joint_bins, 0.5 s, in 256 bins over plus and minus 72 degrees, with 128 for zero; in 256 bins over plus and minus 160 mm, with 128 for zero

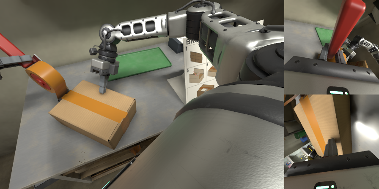R joints 76 48 -92 86 -63 70 7, 440 -154 939, -22 53 -82, 31 -75 -58, 0. L joints 70 15 -59 43 -55 64 -37, 622 -4 1063, 11 -93 -34, -74 -30 61, 22. Torso joints 475. Base. Head -43 53. Camera 94 -50 1339, 44 -41 -80, -68 -73 0

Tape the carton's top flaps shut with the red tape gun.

131 129 129 131 129 131 131 0 135 142 123 165 116 113 144 1 128 128 128 128 128 128
